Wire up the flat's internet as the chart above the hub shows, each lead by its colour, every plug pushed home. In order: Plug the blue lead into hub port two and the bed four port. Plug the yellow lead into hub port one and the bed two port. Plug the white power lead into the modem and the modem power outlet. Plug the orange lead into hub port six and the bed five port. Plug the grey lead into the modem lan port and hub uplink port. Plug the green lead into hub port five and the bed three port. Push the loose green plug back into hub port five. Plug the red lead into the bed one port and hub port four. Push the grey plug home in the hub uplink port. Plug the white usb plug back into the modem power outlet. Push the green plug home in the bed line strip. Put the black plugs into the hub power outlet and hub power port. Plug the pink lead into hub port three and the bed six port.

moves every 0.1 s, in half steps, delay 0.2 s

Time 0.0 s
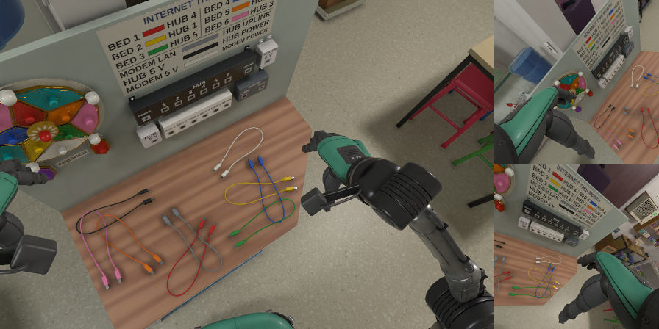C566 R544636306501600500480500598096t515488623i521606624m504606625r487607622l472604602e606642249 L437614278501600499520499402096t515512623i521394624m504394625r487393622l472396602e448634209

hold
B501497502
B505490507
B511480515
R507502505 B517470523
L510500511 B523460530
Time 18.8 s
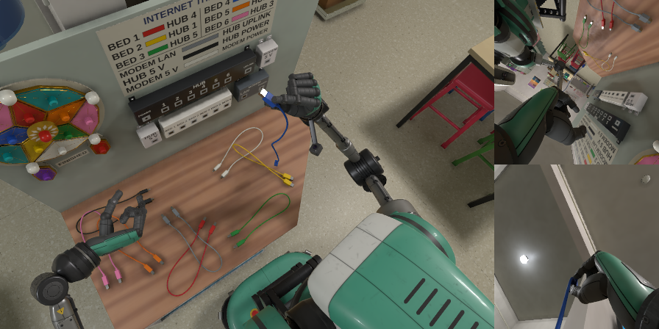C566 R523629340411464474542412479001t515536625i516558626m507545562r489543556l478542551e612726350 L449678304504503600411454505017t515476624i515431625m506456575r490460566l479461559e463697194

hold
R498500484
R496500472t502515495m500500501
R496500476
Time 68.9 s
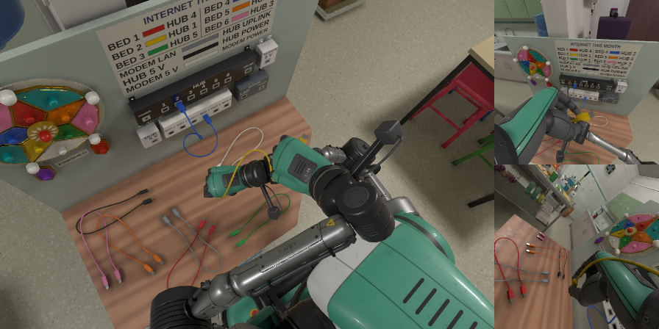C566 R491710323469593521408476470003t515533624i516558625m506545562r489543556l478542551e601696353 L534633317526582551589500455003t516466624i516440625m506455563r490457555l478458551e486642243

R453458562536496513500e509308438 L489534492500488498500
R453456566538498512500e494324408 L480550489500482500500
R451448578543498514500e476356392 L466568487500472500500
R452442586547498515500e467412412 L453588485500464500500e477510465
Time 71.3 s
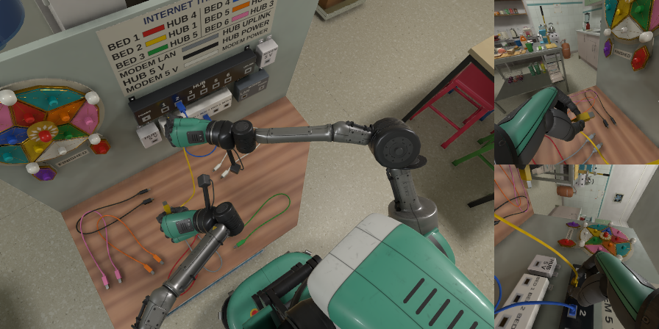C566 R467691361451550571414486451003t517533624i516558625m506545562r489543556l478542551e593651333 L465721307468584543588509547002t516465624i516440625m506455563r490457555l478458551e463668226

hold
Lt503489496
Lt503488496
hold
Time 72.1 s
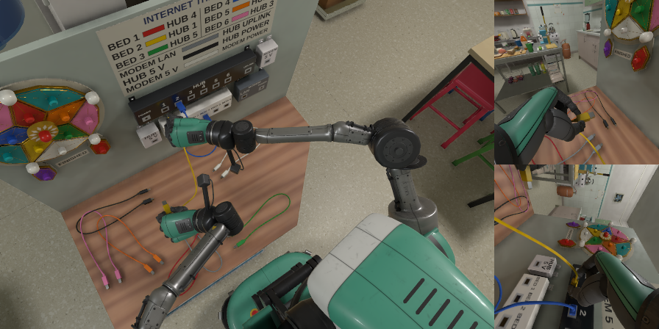C566 R467691361451550571414486451003t517533624i516558625m506545562r489543556l478542551e593651333 L465721307468584543588509547004t516466624i516440625m506455563r490457555l478458551e463668227

R498496502511486492500
R499492504513484492500
R499486508513486492500e465460416
R501488506509492495500e484486464
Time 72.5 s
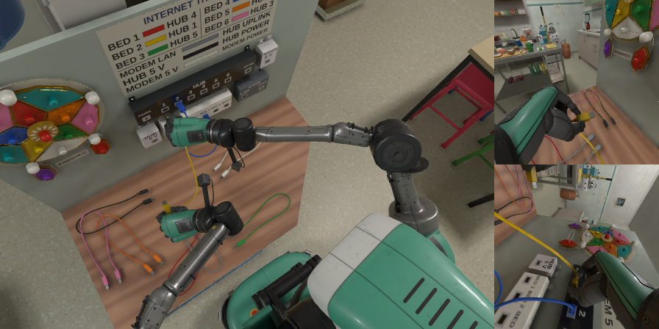C566 R466691361448549570417492445003t515533624i516558625m506545562r489543556l478542551e589644322 L465721307468584543588509547004t516466624i516440625m506455563r490457555l478458551e463668227

hold
R503500504
hold
hold
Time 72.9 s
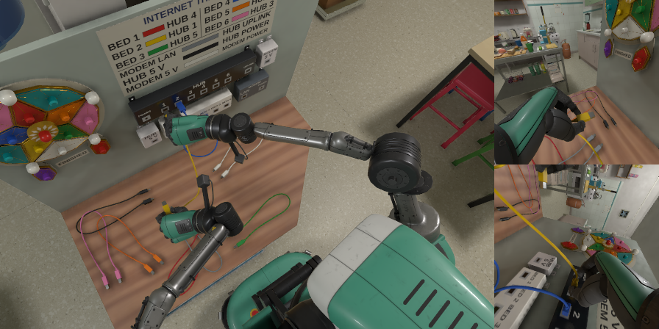C566 R466689362446547570420498440003t515533624i516558625m506545562r489543556l478542551e587642317 L465721307468584543588509547004t516466624i516440625m506455563r490457555l478458551e463668227

hold
hold
hold
R498500500492506499500e493500493
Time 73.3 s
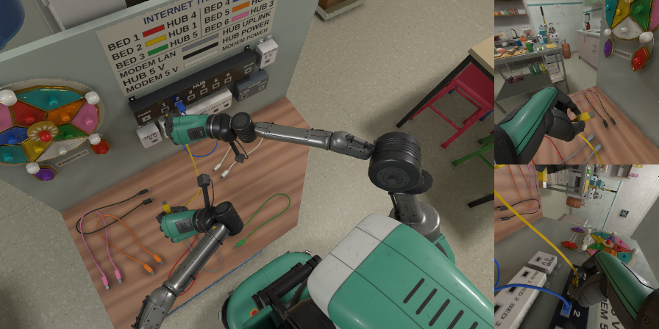C566 R466689362446547570420498440003t515533624i516558625m506545562r489543556l478542551e587642317 L465721307468584543588509547004t516466624i516440625m506455563r490457555l478458551e463668227

R496500501484510498500e488502490
R498498500486508498500
R500500500494504499500e498500498
hold
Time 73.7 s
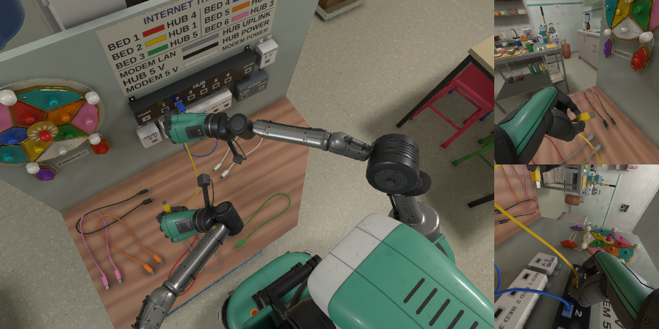C566 R466690362450553569417494444003t515533624i516558625m506545562r489543556l478542551e585642315 L465721307468584543588509547004t516466624i516440625m506455563r490457555l478458551e463668227

hold
hold
hold
hold
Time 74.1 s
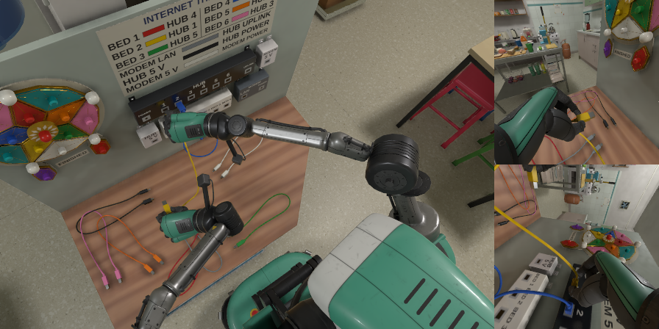C566 R466690363451553569417494445003t515533624i516558625m506545562r489543556l478542551e585642316 L465721307468584543588509547004t516466624i516440625m506455563r490457555l478458551e463668227

R500500500500496502500
R500500502501492504500
R499500506501494504500
R497500509
R493498509
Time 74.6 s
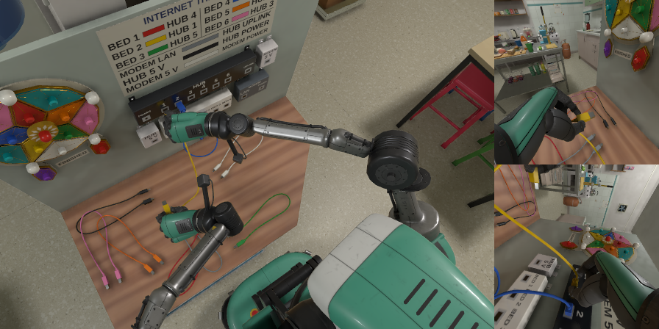C566 R466690363447552567419492442003t515533624i516558625m506545562r489543556l478542551e587643320 L465721307468584543588509547004t516466624i516440625m506455563r490457555l478458551e463668227

R493500509
R493498509e495510507
R495498507
R497500505
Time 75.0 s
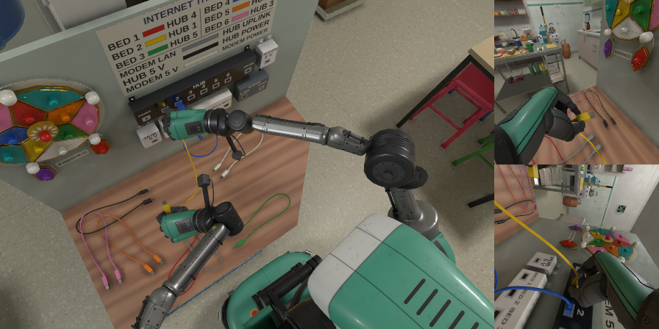C566 R465690365447552567419492442003t515533624i516558625m506545562r489543556l478542551e586645321 L465720307468584543588509547004t516466624i516440625m506455563r490457555l478458551e463668227

hold
hold
R497498507t504532485i507468482
R496500511t506540479i509461475
R494500513t505541478i509460474
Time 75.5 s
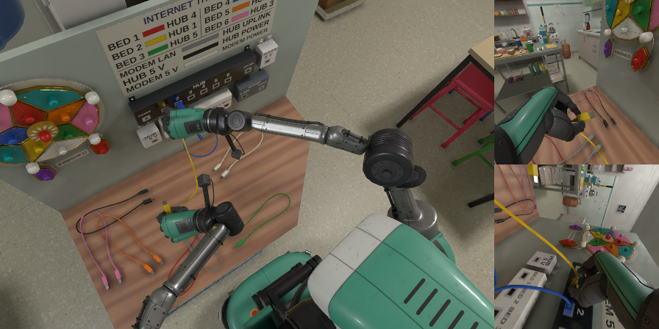C566 R464690365447552567419492442003t515533624i516558625m506545562r489543556l478542551e586645321 L465720307468584543588509547004t516466624i516440625m506455563r490457555l478458551e463668227

R494500513
R494500513
R494500515e496512511
R491500518e496514513
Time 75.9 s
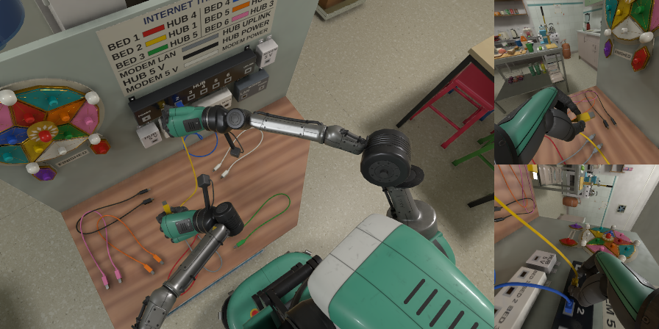C566 R464690366447552567419492442002t516534624i516558625m506545562r489543556l478542551e585646321 L465720307468584543588509547004t516466624i516440625m506455563r490457555l478458551e463668227

R491500520
R491500522
hold
hold
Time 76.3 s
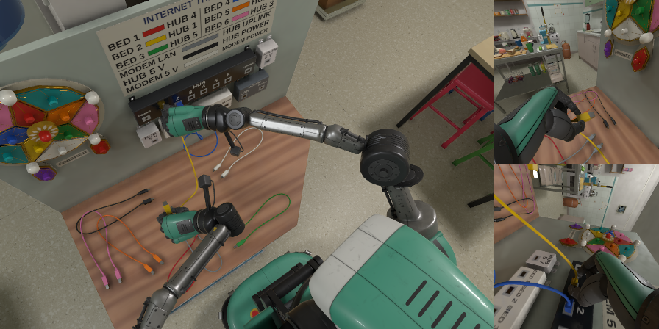C566 R464690367447552567419492441002t517534624i516557625m506545562r489543556l478542551e584648323 L465720307468584543588509547004t516466624i516440625m506455563r490457555l478458551e463668226

R496502513
R499502508t503532485i506468482
R499500506t501511497i502488496
Rt500499500i500501500
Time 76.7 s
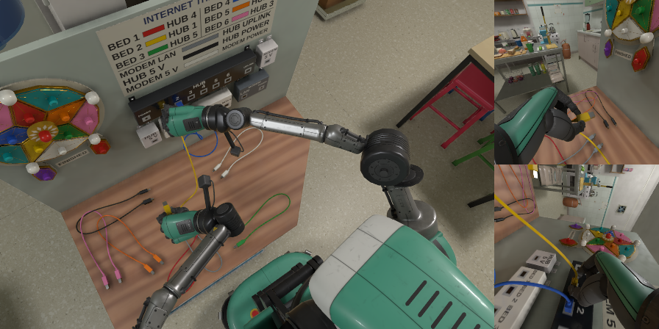C566 R464690367447552567419492442002t516534624i516558625m506545562r489543556l478542551e585647323 L465720307468584543588509547004t516466624i516440625m506455563r490457555l478458551e463668227

Rt500499500i500501500
Rt500498500i500501500
R499502506t500498500i500501500
Rt499496500i499503500
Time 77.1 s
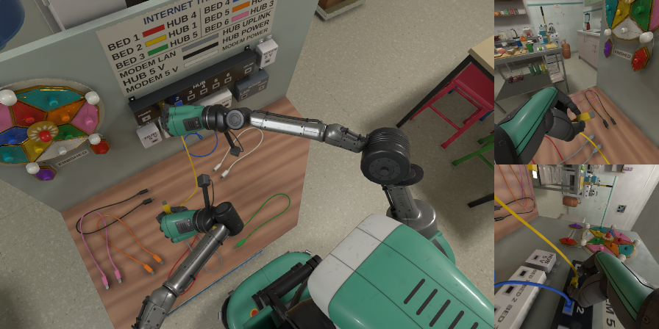C566 R463689367447552567419492442005t517532624i516560626m506545562r489543556l478542551e585647323 L465720307468584543588509547004t516466624i516440625m506455563r490457555l478458551e463668227

Rt499495500i499503499
Rt499494500
hold
R503500504t499494500
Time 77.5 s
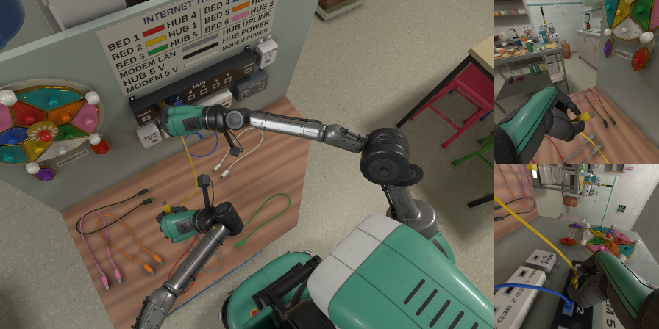C566 R463689367447552567419492442008t517531623i516563625m506545562r489543556l478542551e585647323 L465720307468584543588509547004t516466624i516440625m506455563r490457555l478458551e463668227

R510496497 L500500502
R518488487t499494500
R528478471
R536474456
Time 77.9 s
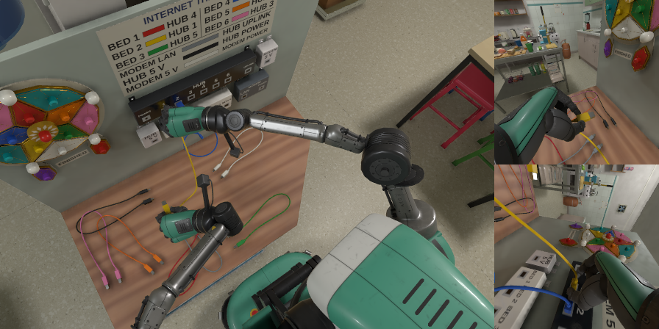C566 R465689366447552567419492442012t517527623i516564625m506545562r489543556l478542551e587645322 L465721307468584543588509547004t516466624i516440625m506455563r490457555l478458551e463668227

R540470445t500502501m500500501r500500501l500500501
R542468443t500504501i500501500m500499505r500500503l501498504
R539474448492500501500t499504501m500497506r500499504l500499503
R531484453482502505500m500499507r500498507l501498505
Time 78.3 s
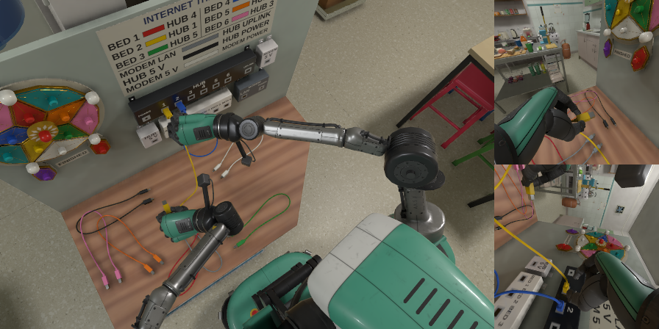C566 R473683355447551567419492442013t516526624i516564625m506544564r489542557l478541552e596637317 L465721307468584543588509547004t516466624i516440625m506455563r490457555l478458551e463668227

R520494461467504507500m500500504r500499504l500500503
R511502466455508511500m500500503r500501503l500500503
R505504469447510512500m500500502r500500502l501500502
R506504471445510512500m500500502l501500502
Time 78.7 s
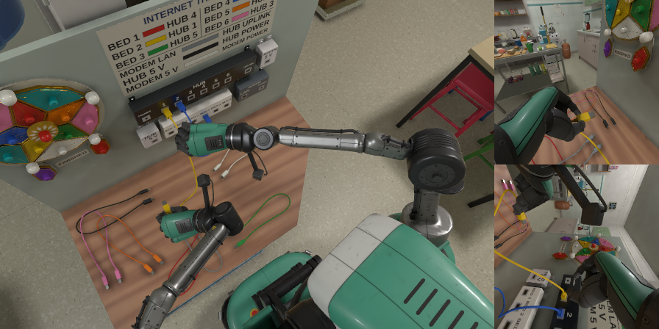C566 R477681346446562557418476448010t515528624i516565625m506543570r490541563l478540557e602634317 L465721307468584543588509547004t516466624i516440625m506455563r490457555l478458551e463668227

R506502473445510512500m500500502
R509502476445510510500m500500502r500500501l500500501
R509502480445510508500r500500501l500499501 Lt501488497
R509502482445510508500m500501501
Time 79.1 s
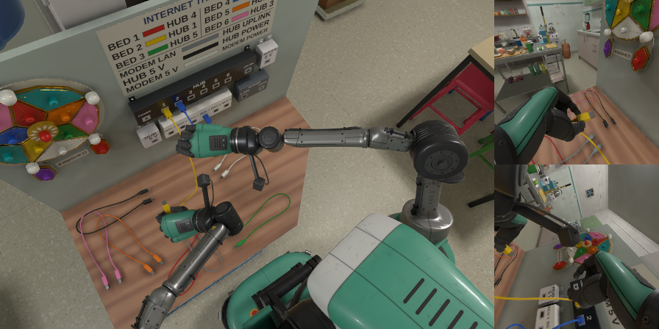C566 R479682339443575534418452469010t515528624i516565625m506542572r490541565l478540559e607637324 L465721307468584543588509547004t516466624i516440625m506455563r490457555l478458551e463668227

R512502484447512508500m500501501r500499501
R514500488446514506500l501500500
R515498490444514506500
R515498492444512506500e524534541
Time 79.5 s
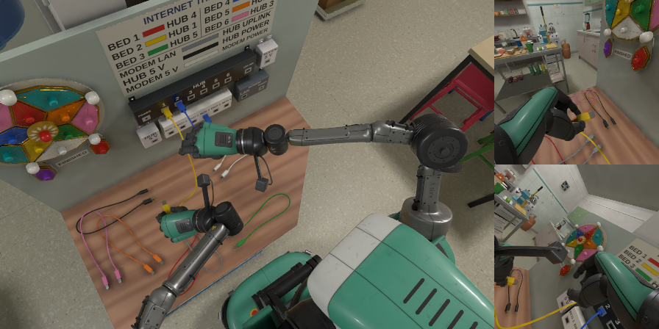C566 R481683335441580508419441498011t515528624i516565625m507543574r490540566l478539559e611641331 L465721307468584543588509547004t516466624i516440625m506455563r490457555l478458551e463668227

R516500496446512504500e524536539
R516500500446512502500e523534535
R516500500446514502500e523532531
R518498501446514502500e524530527
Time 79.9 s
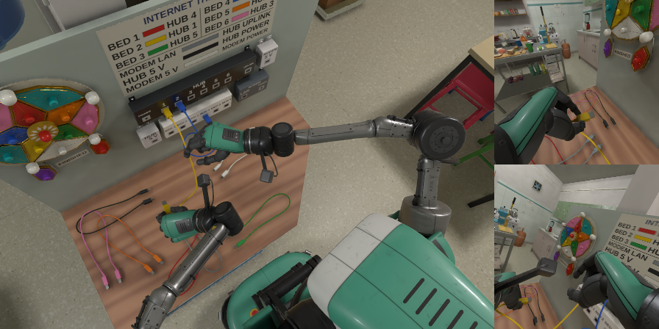C566 R484683333438576481423444530011t515528624i516565625m507543574r490540566l479539559e616648339 L465721307468584543588509547004t516466624i516440625m506455563r490457555l478458551e463668227

R519502503446514502500e524530525
R519502507446514502500e524530523
R522502509445514500500e525526518
R522502511445514498500
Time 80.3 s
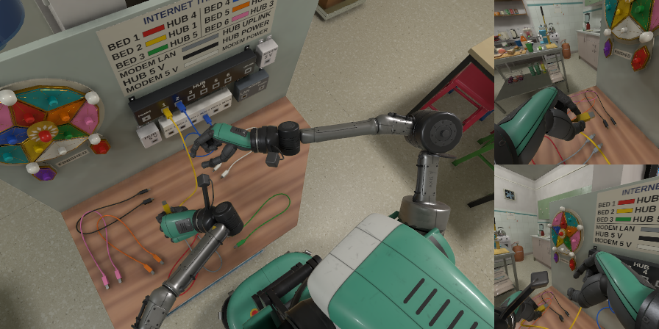C566 R488682333433563460428460557011t515528624i516565625m507543574r490540566l479539559e621655344 L465720307468584543588509547004t516466624i516440625m506455563r490457555l478458551e463668227

R522500511445512498500
R522504513445512498500
R525504516445514498500
R527506516445514498500
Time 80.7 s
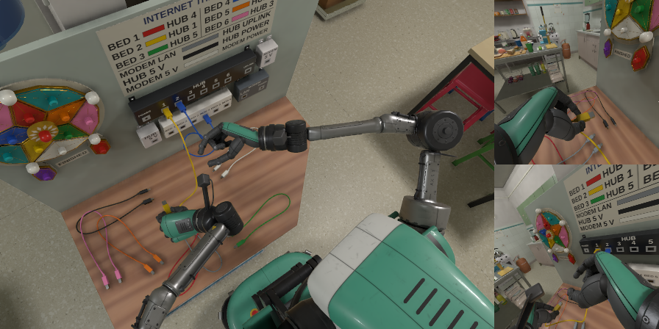C566 R492682335429544445435488575011t515528624i516565625m507543574r490540566l479539559e627659347 L465721307468584543588509547004t516466624i516440625m506455563r490457555l478458551e463668227

R527506518445512498500
R527506518445512496500
R528508522445512496500
R530508522447512496500t500496500i500504500
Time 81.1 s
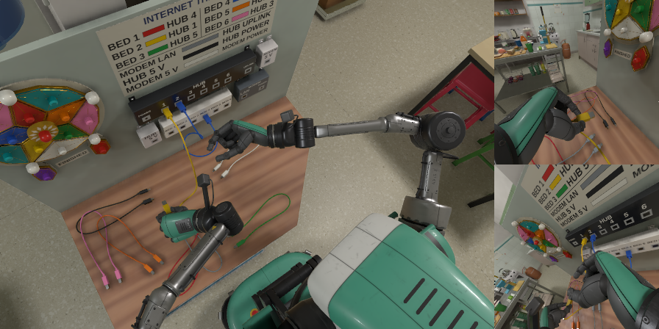C566 R497683339424522439442520579011t515528624i516565625m507543574r490540566l479539559e633665349 L465721307468584543588509547004t516466624i516440625m506455563r490457555l478458551e463668227

R532510524447512496500
R534510523445512494500i499504500
R534510525445512494500
R536512525446512494500
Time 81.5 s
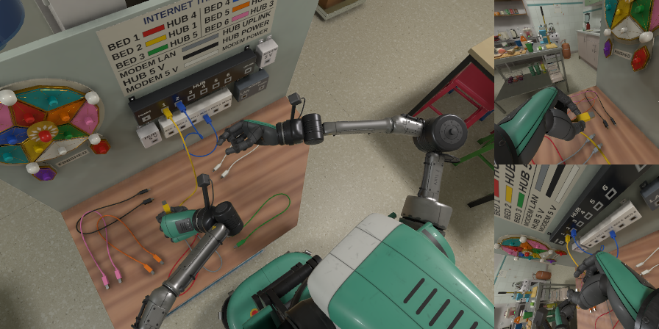C566 R504684344419500442451552569016t515525624i516569625m506543574r490540566l479539559e640672351 L465721307468584543588509547004t516466624i516440625m506455563r490457555l478458551e463668227

R536514525446510494500e536530499
R538514525445510494500e538530496 L501498504
R540514526445510494500e538530494 L496498527
R542516526444510492500e537528492 L492500556
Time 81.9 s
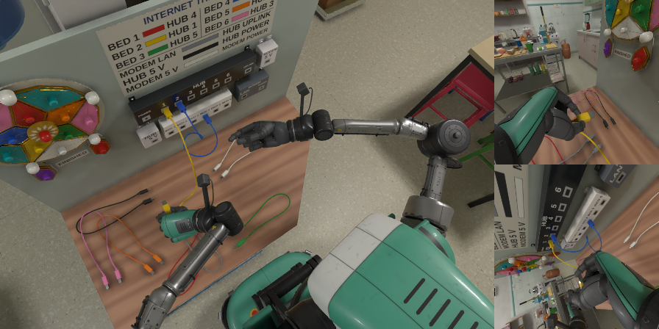C566 R511686350414482453458578547017t515525624i515569625m507543574r490540566l479539559e647678350 L465720308468584543588509547004t516466624i516440625m506455563r490457555l478458551e463668227

R544516526446510492500 L493500586
R546518525446510492500 L498500606t501486495i502513495
R548518525446508492500 L507500616t501483494i502516494
R550516525446508490500 L516498621t502480492i503518492e544496603
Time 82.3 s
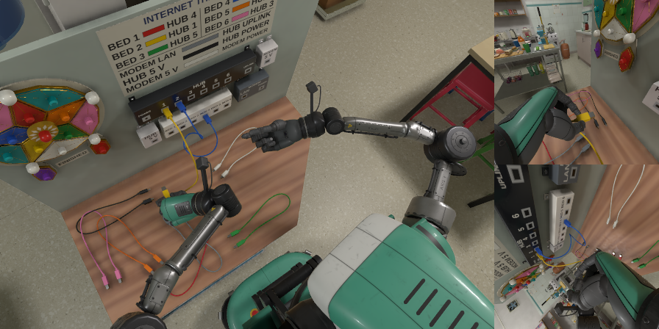C566 R520689356409472469466593515017t515525624i515569625m507543574r490540566l479539559e655684348 L463721324468585543588509547004t516466624i516440625m506455563r490457555l478458551e466666241

R552518524446508490500 L526498619t503478491i504521491e554500605
R554516522446506488500 L531496615t503476490i505524490e557510599
R555516518446506488500 L536496604t503474488i504527487e557514584
R555518516447506486500 L535500588e558516574
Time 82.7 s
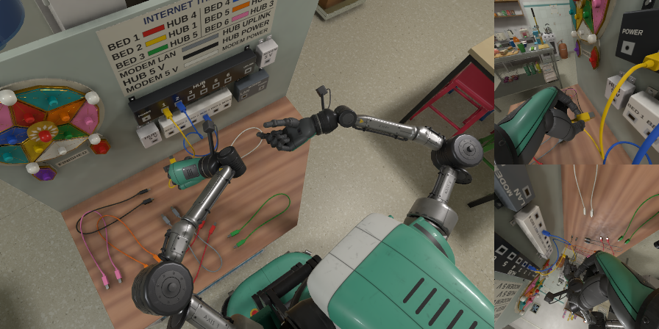C566 R531693362406470487473594479017t515525624i515569625m507543574r490540566l479539559e663688345 L468721348468585542588509547002t516465624i517440625m506455563r490457555l478458551e477667263

R550514513452504487500 L532498568t502473488
R544512510457502486500 L526498551i505528487
R535508507466500489500 L514496528
R527506506476500491500
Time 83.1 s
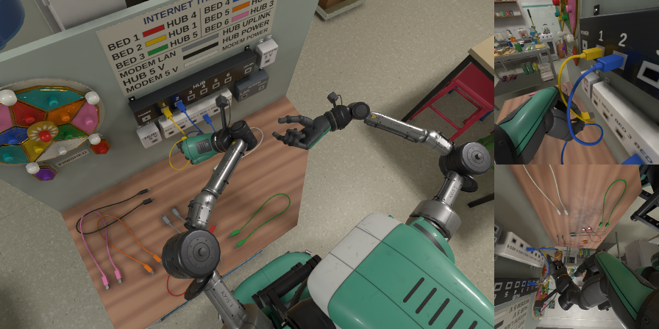C566 R542696365403477500480583448017t515525624i515569625m507543574r490540566l479539559e669690341 L474721364468585542588509547002t515465623i517440625m506455563r490457555l478458551e488670276

R514504502487500496500 Lt503480493i504521492
Lt501488497i502513496m500499499
R500500500
L500500500t502487496i501514495
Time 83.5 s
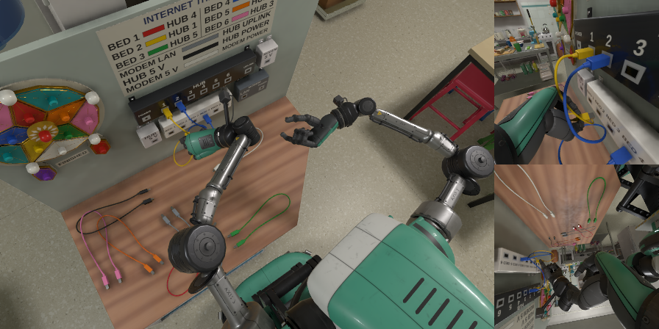C566 R545697366402481503483577438017t515525624i515569625m507543574r490540566l479539559e670691339 L475721365468585543588509547003t515465624i517440625m506455562r490457555l478458551e488670277

Lm500500501
hold
hold
hold
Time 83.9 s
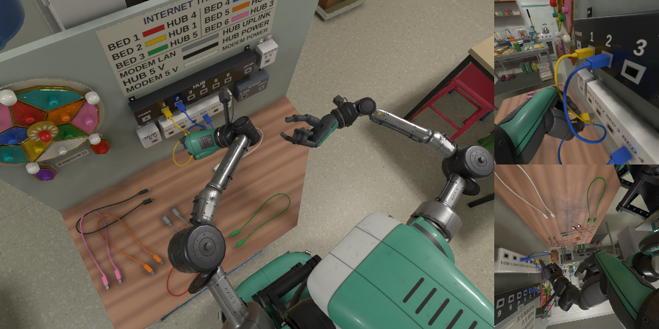C566 R545698366402481503483577438017t515525624i515569625m507543574r490540566l479539559e670691339 L475721365468585543588509547003t515465624i516440625m507455563r490457555l478458551e488671277

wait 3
L500500502506490497500
L501500506512482496500
L501500508514476496500
L501500508511478494500
L501500506508486497500
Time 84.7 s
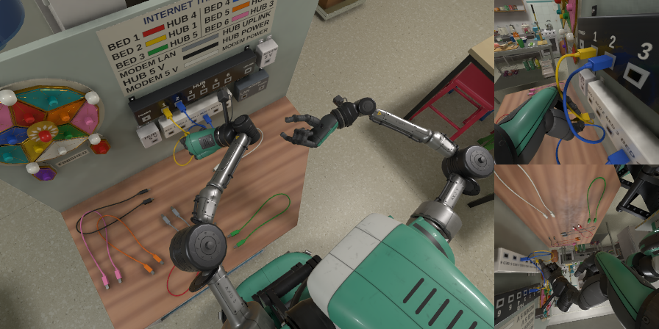C566 R545698366402481503483577438017t515525624i515569625m507543574r490540566l479539559e670691339 L475721366466583545584505555003t515465624i516440625m507455563r490457555l478458551e490672279

hold
hold
hold
hold
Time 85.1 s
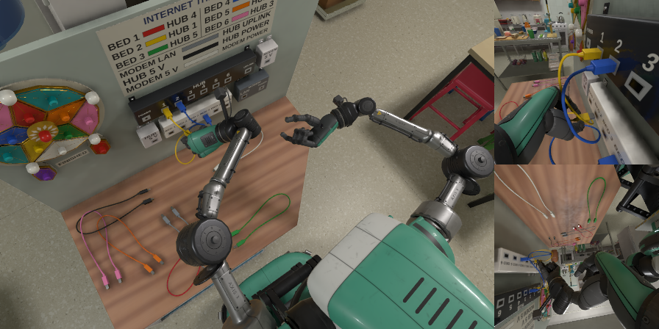C566 R545697366402481503483577438017t515525624i515569625m507543574r490540566l479539559e670691339 L475721367464581545578501562003t515465624i516440625m507455563r490457555l478458551e492673280

L498498500500498498500
L496498503499498496500
L495500505497498496500
L495500509
L495498509
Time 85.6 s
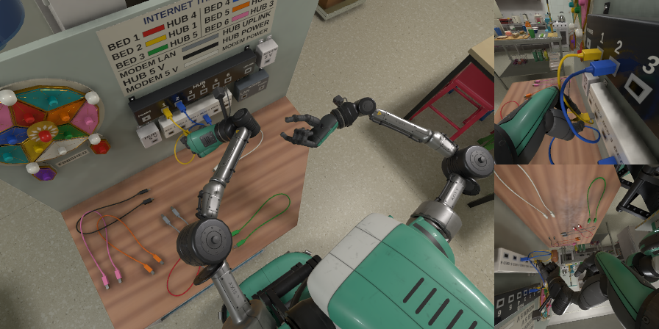C566 R545698366402481503483577438017t515525624i515569625m507543574r490540566l479539559e670691339 L474721367464582544578500563003t515465624i516440625m507455563r490457555l478458551e492674281

L493498509
L493498509
L493500509
hold
